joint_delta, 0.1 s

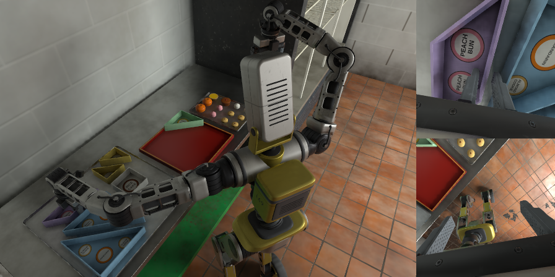R joints 164 22 -133 73 -28 109 -145, 363 -176 432, 0 0 -100, 0 -100 0, 110. L joints 67 92 -73 60 -86 86 -88, 287 693 35, 0 0 -100, -82 -58 0, 22. Torso joints 418. Base. Camera -485 455 1031, 65 -28 -70, -41 -91 -1

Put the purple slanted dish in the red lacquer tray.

L500500500500500500505478 B500500500
